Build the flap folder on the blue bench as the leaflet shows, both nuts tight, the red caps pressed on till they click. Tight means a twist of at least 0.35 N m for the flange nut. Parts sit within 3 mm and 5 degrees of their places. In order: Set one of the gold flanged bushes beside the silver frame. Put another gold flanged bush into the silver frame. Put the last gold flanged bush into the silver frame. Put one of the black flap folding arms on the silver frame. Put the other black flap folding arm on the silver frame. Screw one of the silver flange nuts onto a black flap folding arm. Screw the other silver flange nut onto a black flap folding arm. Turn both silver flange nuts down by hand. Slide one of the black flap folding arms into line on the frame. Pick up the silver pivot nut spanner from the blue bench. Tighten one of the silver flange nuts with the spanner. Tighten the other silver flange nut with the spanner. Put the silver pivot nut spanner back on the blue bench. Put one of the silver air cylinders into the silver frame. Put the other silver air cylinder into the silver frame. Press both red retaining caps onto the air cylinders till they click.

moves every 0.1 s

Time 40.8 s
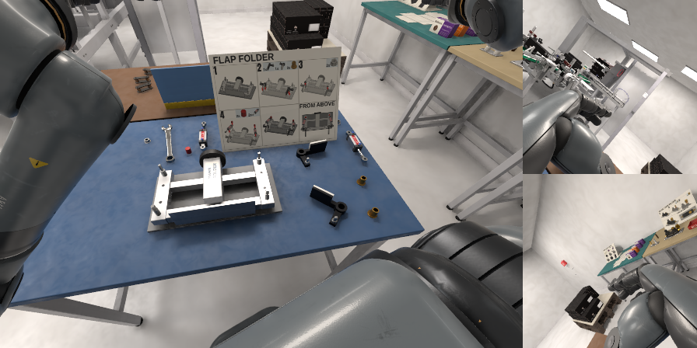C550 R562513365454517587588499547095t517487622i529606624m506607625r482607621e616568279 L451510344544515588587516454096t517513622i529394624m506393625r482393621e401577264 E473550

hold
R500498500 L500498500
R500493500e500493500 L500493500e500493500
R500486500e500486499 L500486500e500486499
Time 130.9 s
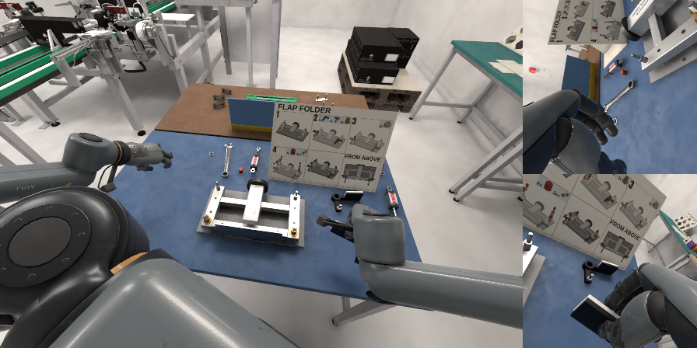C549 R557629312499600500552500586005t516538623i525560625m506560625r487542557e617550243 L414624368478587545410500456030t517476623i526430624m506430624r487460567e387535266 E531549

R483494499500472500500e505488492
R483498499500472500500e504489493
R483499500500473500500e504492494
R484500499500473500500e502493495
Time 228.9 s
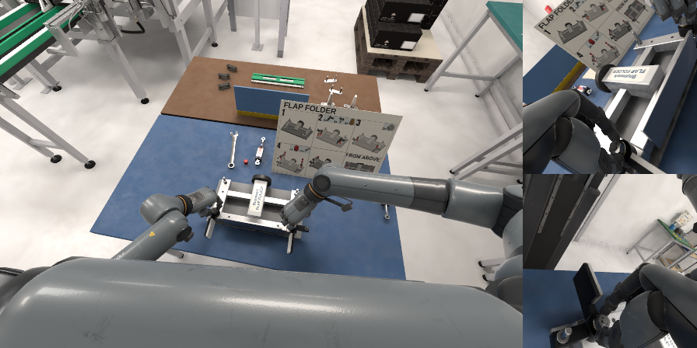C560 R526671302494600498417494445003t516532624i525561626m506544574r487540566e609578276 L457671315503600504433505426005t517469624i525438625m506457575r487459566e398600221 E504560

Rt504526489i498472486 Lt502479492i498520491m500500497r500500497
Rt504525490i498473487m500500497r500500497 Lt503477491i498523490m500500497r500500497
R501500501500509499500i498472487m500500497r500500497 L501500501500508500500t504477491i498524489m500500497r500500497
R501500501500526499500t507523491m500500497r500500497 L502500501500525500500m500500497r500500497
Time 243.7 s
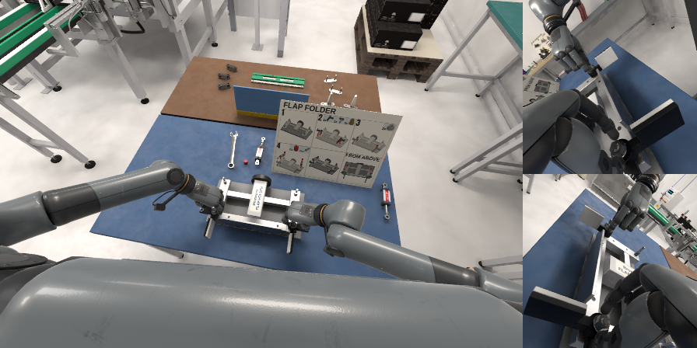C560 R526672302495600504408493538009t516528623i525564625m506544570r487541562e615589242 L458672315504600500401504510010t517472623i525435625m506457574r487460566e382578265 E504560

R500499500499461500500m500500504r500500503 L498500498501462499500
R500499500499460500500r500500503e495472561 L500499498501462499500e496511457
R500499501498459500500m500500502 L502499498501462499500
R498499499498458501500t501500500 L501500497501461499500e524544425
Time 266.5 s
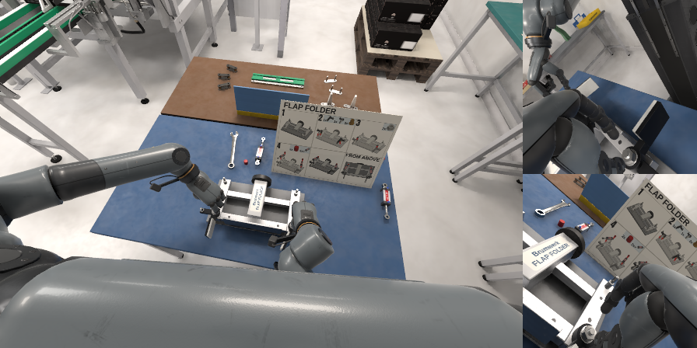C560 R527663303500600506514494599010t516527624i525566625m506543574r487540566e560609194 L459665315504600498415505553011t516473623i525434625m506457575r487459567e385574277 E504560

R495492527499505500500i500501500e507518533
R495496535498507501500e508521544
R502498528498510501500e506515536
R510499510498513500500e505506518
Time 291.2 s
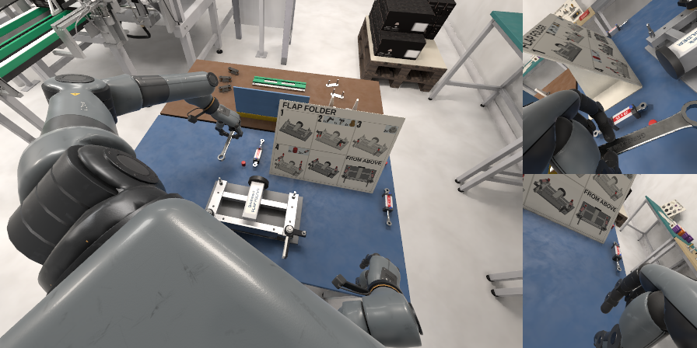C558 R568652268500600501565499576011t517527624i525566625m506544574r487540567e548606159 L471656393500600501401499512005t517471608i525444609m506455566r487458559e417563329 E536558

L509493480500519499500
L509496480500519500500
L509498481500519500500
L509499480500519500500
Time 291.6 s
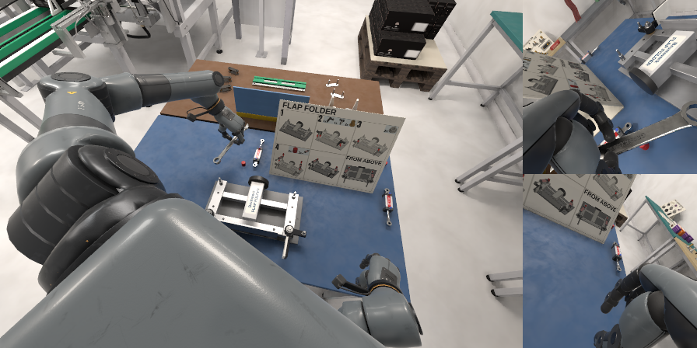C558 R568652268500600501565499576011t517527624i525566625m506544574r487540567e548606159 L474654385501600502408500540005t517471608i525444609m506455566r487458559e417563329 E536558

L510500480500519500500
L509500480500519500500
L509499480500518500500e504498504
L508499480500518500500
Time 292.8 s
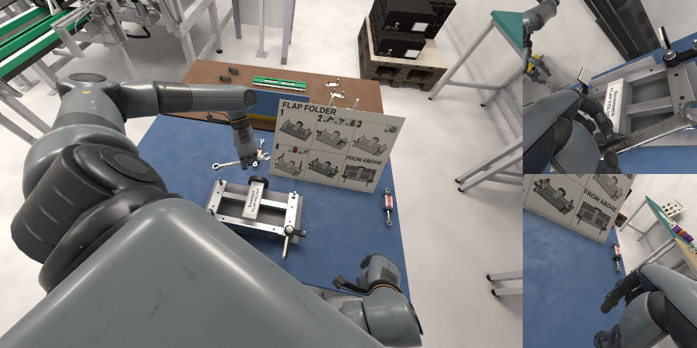C558 R568652268500600501565499576011t517527624i525566625m506544574r487540567e548606159 L486654359503600503470498595005t517471608i525444609m506455566r487458559e421565331 E536558

L509499480501518500500
L509499480501518501500
L509499479501519501500
L509499480500519500500e508501504
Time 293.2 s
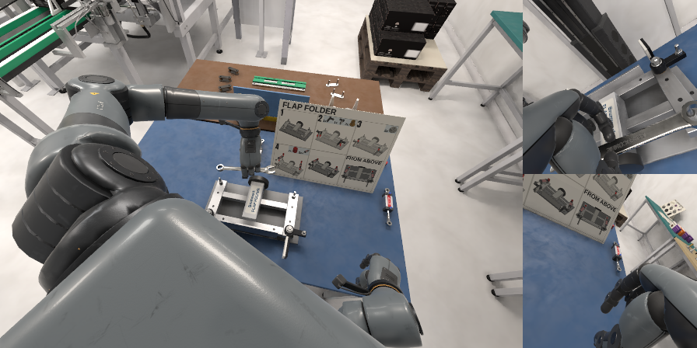C558 R568652268500600501565499576011t517527624i525566625m506544574r487540567e548606159 L490653350503600504498496600005t517471608i525444609m506455566r487458559e424566332 E536558

L509500480500518500500
L509500480501518500500
L508499480501518500500
L508499480501519500500
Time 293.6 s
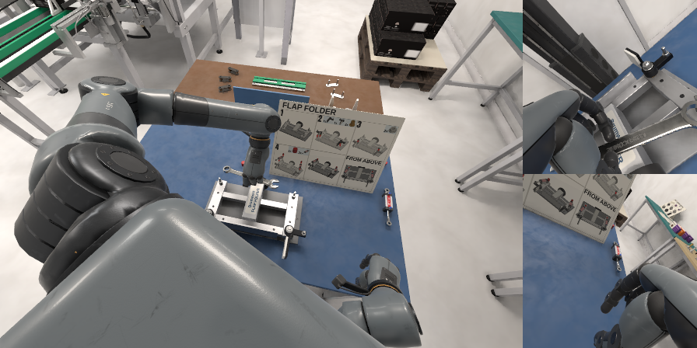C558 R568653268500600501565499576011t517527624i525566625m506544574r487540567e548606159 L493654342505600504525495597005t517471608i525444609m506455566r487458559e427568334 E536558

L508500480501519501500
L509500480502518501500
L510499480502518500500
L508499480501519500500
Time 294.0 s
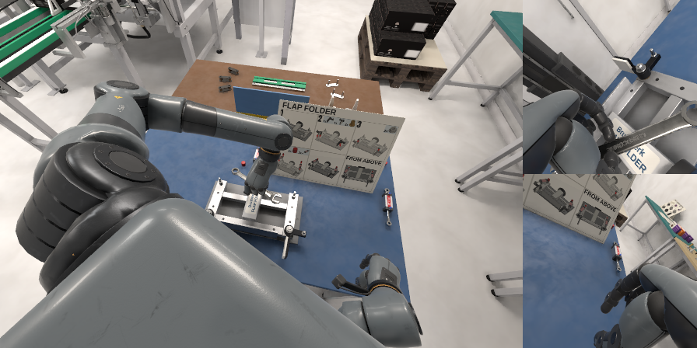C558 R568653268500600501565499576011t517527624i525566625m506544574r487540567e548606159 L497654334505600505548493587005t517471608i525444609m506455566r487458559e431571335 E536558

L508499480501519501500
L509499480501518501500
L509500480501518500500
L508501480501518500500
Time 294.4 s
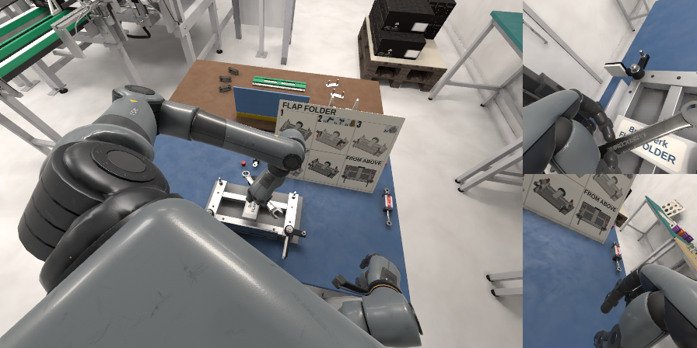C558 R568653268500600501565499576011t517527624i525566625m506544574r487540567e548606159 L501654324506600505573492568005t517471608i525444609m506455566r487458559e437575336 E536558

L508502481502518500500
L507507483502516500500
L505513486501513501500
L503515492500507500500
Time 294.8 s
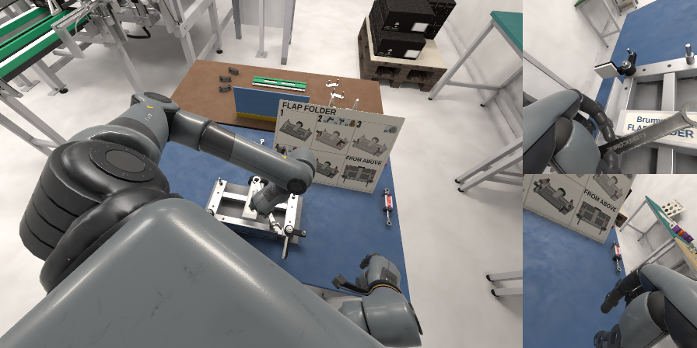C558 R568653268500600502565499576011t517527624i525566625m506544574r487540567e548606159 L504657317506600506587492548005t517471608i525444609m506455566r487458559e443579336 E536558

L502514497500503500500
L500509499
hold
hold
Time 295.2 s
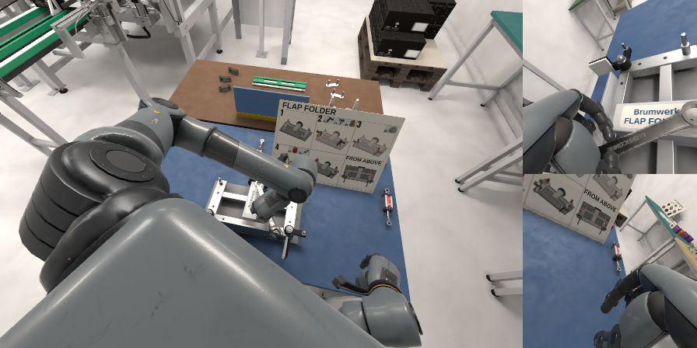C558 R568653268500600501565499576011t517527624i525566625m506544574r487540567e548606159 L504661316506600505589492545005t517471608i525444609m506455566r487458559e445581335 E536558

hold
L499506500500500499500
L498513500
L498513499
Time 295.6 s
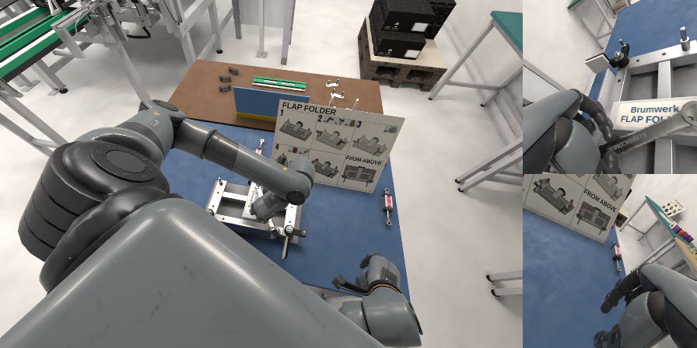C558 R568653268500600501565499576011t517527624i525566625m506544574r487540567e548606159 L504665316507600505589491546005t517471608i525444609m506455566r487458559e444582334 E536558

L499510499
L500506500
hold
hold
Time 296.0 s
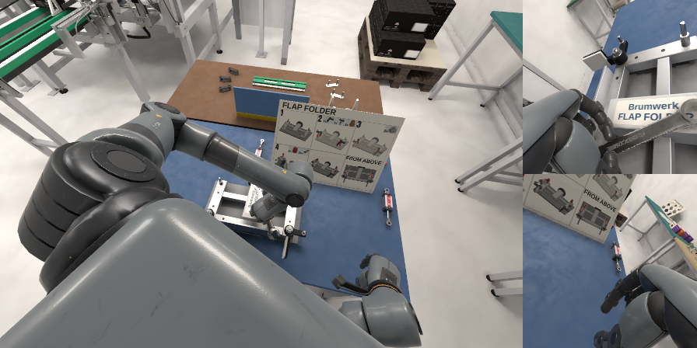C558 R568653268500600502565499576011t517527624i525566625m506544574r487540567e548606159 L504667316507600506589491545005t517471608i525443610m506455566r487458559e445583334 E536558

hold
Lt501498499i500503499
Lt501500500i500501500
Lt500501500i500499500
Lt500502500i500498500
L500501500t500503500i500497500
Lt500504500i500497500
Lt500505500i501491500m500501503r500501503
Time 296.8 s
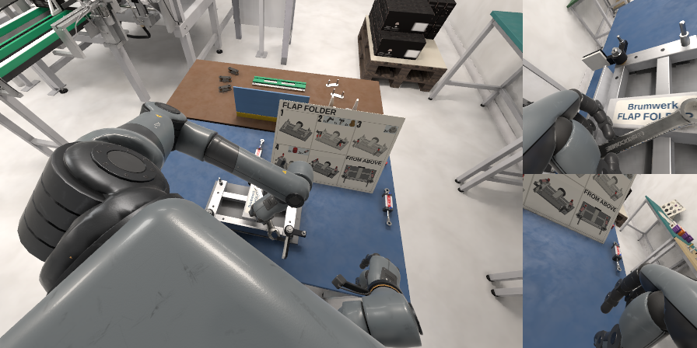C558 R568653268500600501565499576011t517527624i525566625m506544574r487540567e548606159 L504667316507600506589491545010t517474608i525440610m506455566r487458559e445583334 E536558

Lt500502500i501493499m500501505r500501505
Lt500499500m500500506r500501505
Lm500500505r500501504
L500495500t500498500r500501503
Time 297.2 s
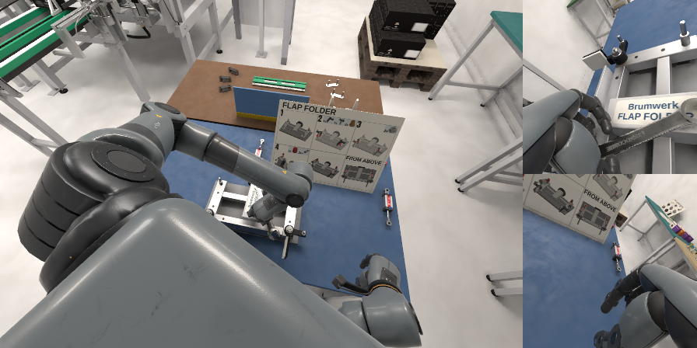C558 R568652268500600502565499576011t517527624i525566625m506544574r487540567e548606159 L504667316507600505589491546014t517475608i526433609m506456573r487459565e445583334 E536558

L500486500
L500483501500494500500m500500501r500500501
L500487501499482499500
L501493501497472499500
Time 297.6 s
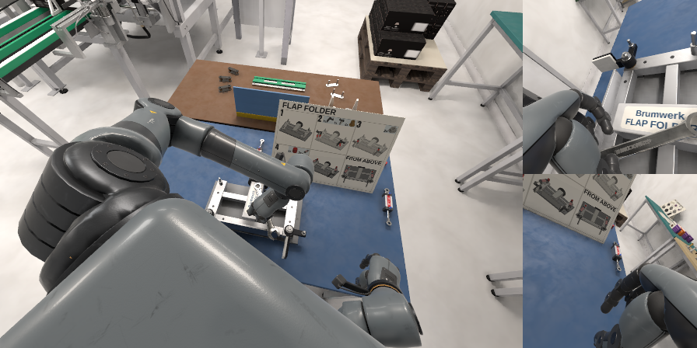C558 R568653268500600502565499576011t517527624i525566625m506544574r487540567e548606159 L504662316507600506585491552013t517474608i526433609m506456575r487460566e442581334 E536558

L500497501496465500500
L500500501496462500500
L500501501497461499500e478494495
L500501501497462499500
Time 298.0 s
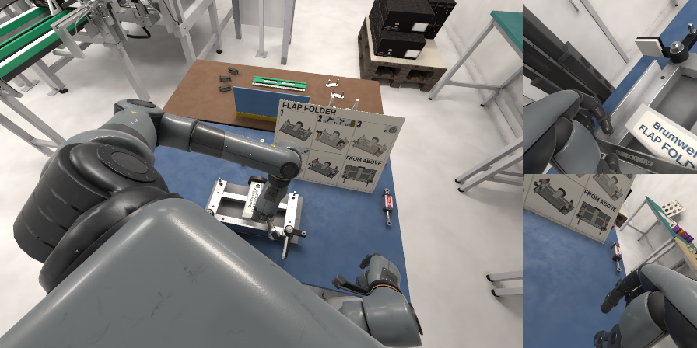C558 R568652268500600502565499576011t517527624i525566625m506544574r487540567e548606159 L504660317505600504540494591013t517474608i526433609m506456575r487460566e433579332 E536558

L500501501497462499500
L501501501497462499500
L501501501497461499500
L500501501497461500500
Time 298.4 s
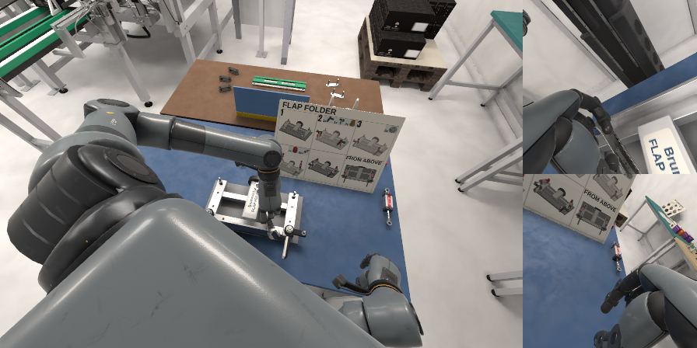C558 R568652268500600502565499576011t517527624i525566625m506544574r487540567e548606159 L504661317504600503491497600013t517474608i526433609m506456575r487460567e423576328 E536558

L500501501497462500500
L500501500498461499500
L500501500498461500500
L500501501498462500500
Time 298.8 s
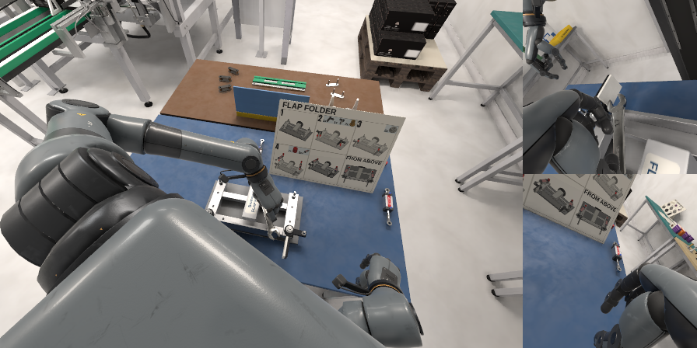C558 R568652268500600501565499576011t517527624i525566625m506544574r487540567e548606159 L504661317502600501431501573013t517474608i526433609m506456575r487460567e412572322 E536558

L500501501499462500500
L500501500499461500500
L501501499498461500500
L502500498498462500500e479530451
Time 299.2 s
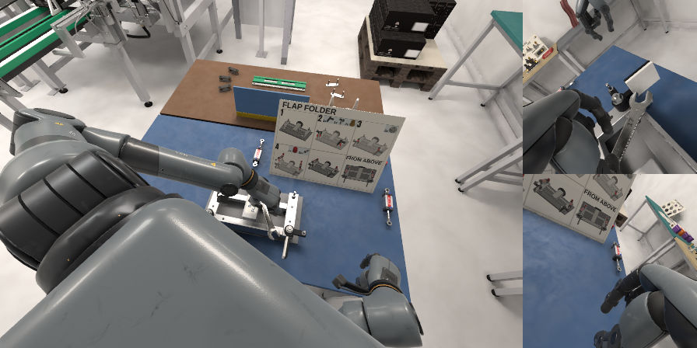C558 R568652268500600501565499576011t517527624i525566625m506544574r487540567e548606159 L504661318502600499403502523013t517474608i526433609m506456575r487460567e403572312 E536558

L502500499499462500500
L500501501500462501500
L500501501500464502500
L500501501500470502500
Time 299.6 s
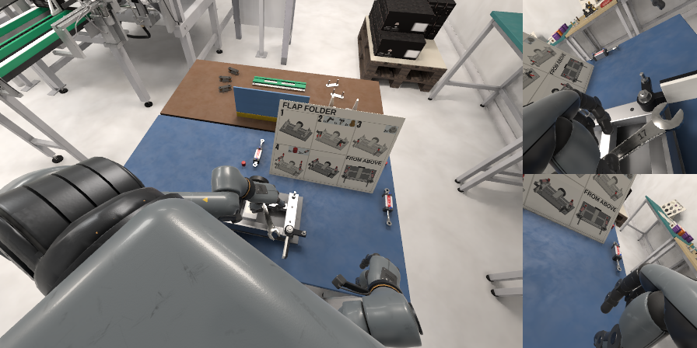C558 R568652268500600501565499576011t517527624i525566625m506544574r487540567e549606159 L505662318502600497405501468013t517474608i526433609m506456575r487460567e400590285 E536558

L500501501501478501500
L500501501501487501500
L500500501501494501500
hold
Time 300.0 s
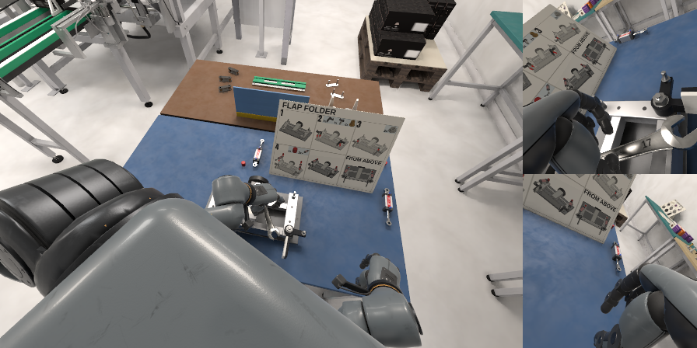C558 R568653268500600502565499576011t517527624i525566625m506544574r487540567e548606159 L504662318502600497415500448013t517474608i526433609m506456575r487460567e403597272 E536558

hold
hold
L500507500
L499515500501499499500
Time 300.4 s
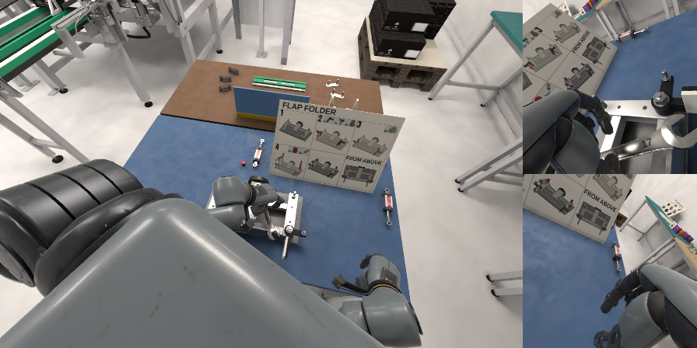C558 R568652268500600502565499576011t517527624i525566625m506544574r487540567e548606159 L504663318501600498415500447013t517474608i526433609m506456575r487460567e403597271 E536558

L499516501
L499512500
L500506500
hold
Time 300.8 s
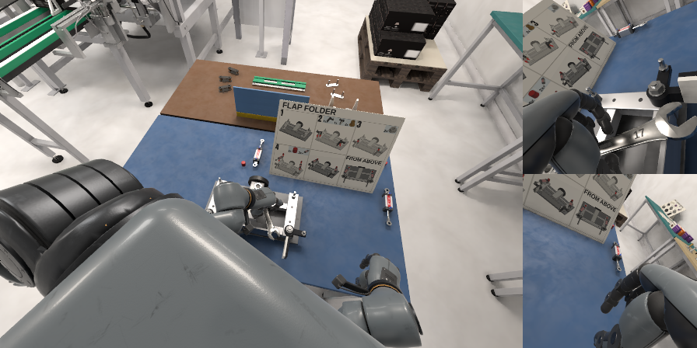C558 R568652268500600502565499576011t517527624i525566625m506544574r487540567e548606159 L504669319502600499416501446013t517474608i526433609m506456575r487460567e404599269 E536558

hold
hold
hold
L500499500
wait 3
Lt500496500i500505500
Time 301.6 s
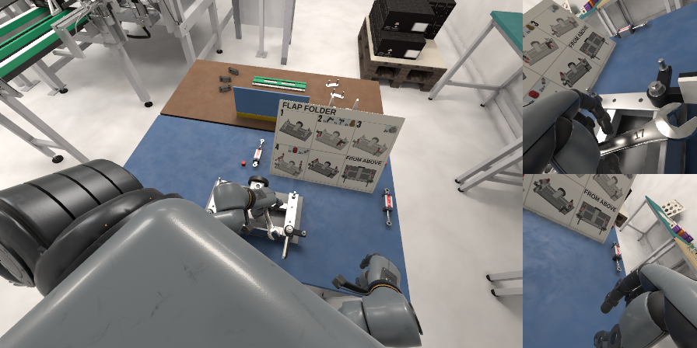C558 R568652268500600502565499576011t517527624i525566625m506544574r487540567e548606159 L504668319502600499416501446013t517474608i526433609m506456575r487460567e404599269 E536558

hold
Lt500498500i500505500
Lt500502500i500505500
Lt500503500i500505500
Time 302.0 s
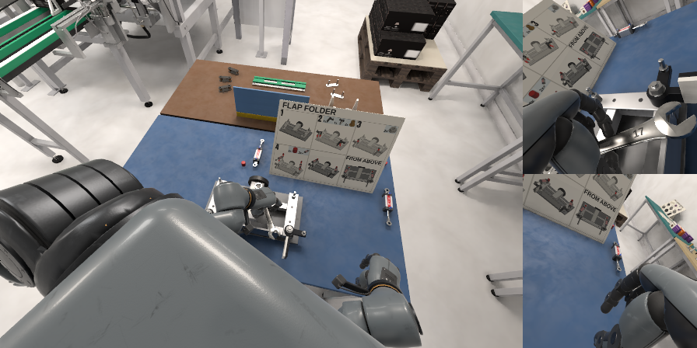C558 R568652268500600502565499576011t517527624i525566625m506544574r487540567e548606159 L504668319502600499416501446007t517472608i525439609m506456575r487460567e404599269 E536558

Lt500501500i500500499
Lt500497499i500501499m500500499r500500499
Lt501494498i500503498m500500497r500500497
Lt501494498i500504498
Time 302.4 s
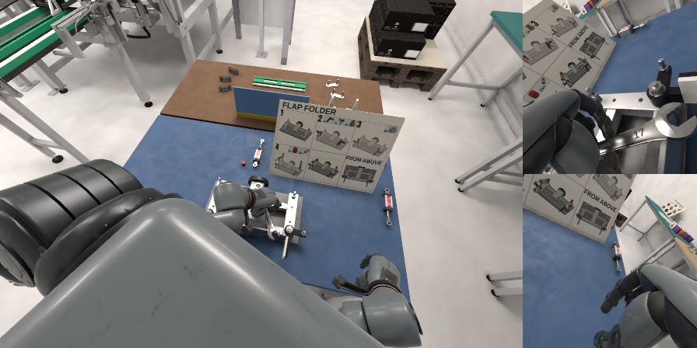C558 R568652268500600502565499576011t517527624i525566625m506544574r487540567e548606159 L504668319502600499416501446006t517471607i525441608m506456573r487460565e404599269 E536558

Lm500500497r500500497
Lt500494498i499505498m500500497r500500497
Lm500500497r500500497
L500499500i500506498m500500497r500500497
L500498500m500500497r500500497
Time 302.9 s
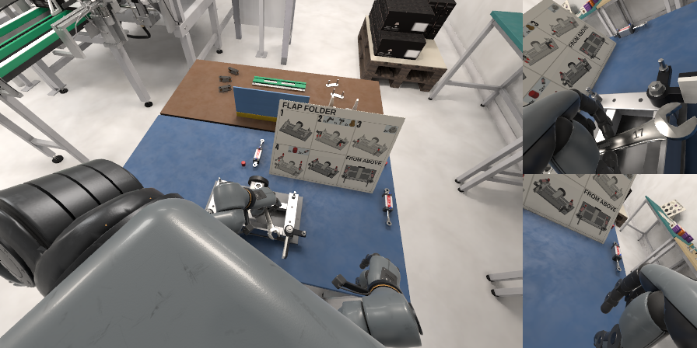C558 R568652268500600502565499576011t517527624i525566625m506544574r487540567e548606159 L504668319502600499416501446005t517470607i525441608m506456569r487460561e404599269 E536558

L500497500
L500496500t502494498m500500497r500499498
hold
hold
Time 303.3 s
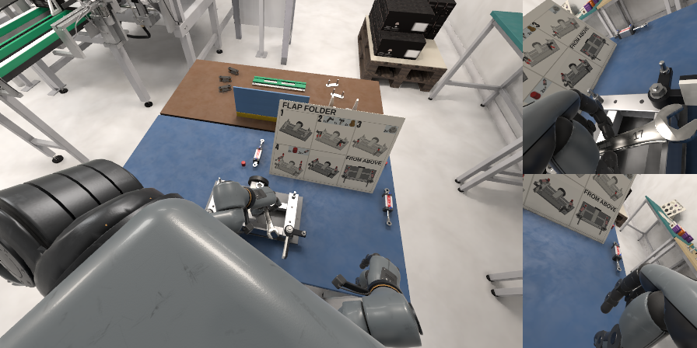C558 R568652268500600501565499576011t517527624i525566625m506544574r487540567e548606159 L504667319502600499416501446005t517470607i525442609m506456566r487459558e404598269 E536558

Lm500499498r500499499
hold
hold
L500493500
L500486500
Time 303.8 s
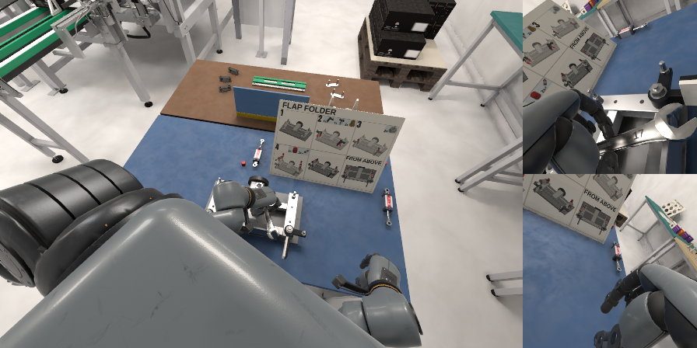C558 R568652268500600501565499576011t517527624i525566625m506544574r487540567e548606159 L504666319502600499416501446005t517470607i525442609m506455563r487458557e404598269 E536558

L500480500
L502477502
L510477511501499501500
L519480522501498501500
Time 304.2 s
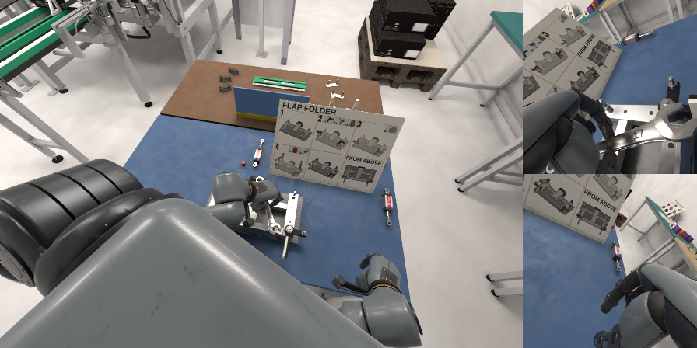C558 R568652268500600502565499576011t517527624i525566625m506544574r487540567e548606159 L506657321502600499416501446005t517470607i525442609m506455563r487458557e403597273 E536558

L526488531500497501500
L529495535501495501500
L525498531504493502500
L515499520506490503500
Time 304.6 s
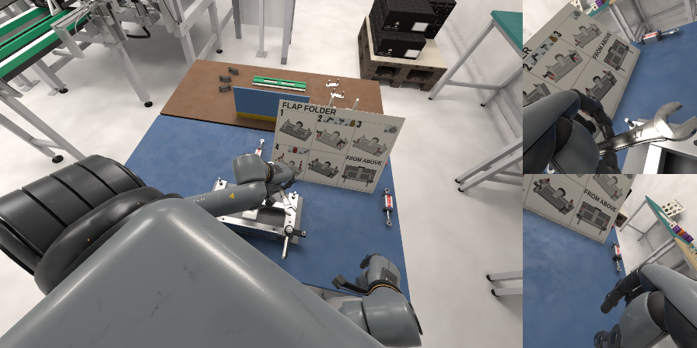C558 R568652268500600501565499576011t517527624i525566625m506544574r487540567e548606158 L516654333500600501419501441005t517470607i525442609m506455563r487458557e415606283 E536558

L497500499509489504500
L480501480510489504500
L474505473510490503500
L477509476508492502500
